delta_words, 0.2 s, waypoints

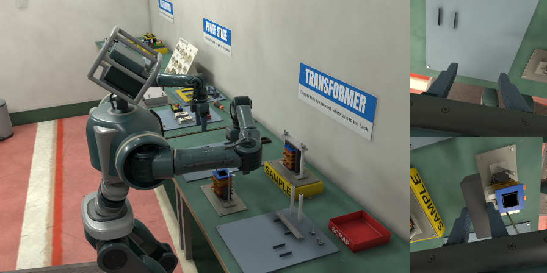R 113 777 1450, 0 100 -1, -94 -1 -34, 28. L -45 780 1745, 0 100 0, 34 0 -94, 67. Base. Camera 1776, -2 43 90, 100 4 0

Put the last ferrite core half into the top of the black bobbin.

R left 34 up 4 away 16 tipaway 0 close 12 L right 0 tipaway 0 B500500500
